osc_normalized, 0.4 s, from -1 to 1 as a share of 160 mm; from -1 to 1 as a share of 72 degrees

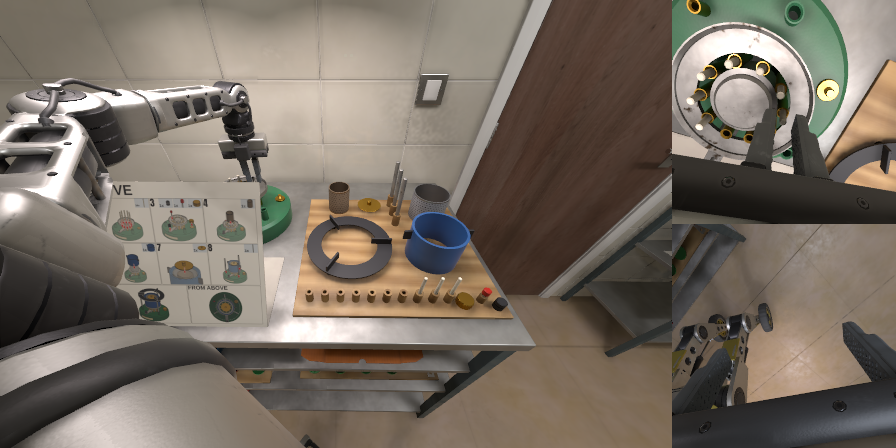R 250 -379 214, 0 0 -100, 0 -100 0, 110. L 465 559 153, 3 2 -100, 65 -76 0, 17. Base. Head 33 41. Camera 111 46 480, 63 41 -66, 54 -84 0

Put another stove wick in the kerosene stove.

[0.000, 0.000, 0.000, 0.000, 0.000, 0.000, -1.00, -0.017, -0.426, 0.147, -0.012, 0.017, 0.000, 0.69, 0.000, 0.000, 0.000, 0.000, 0.000]
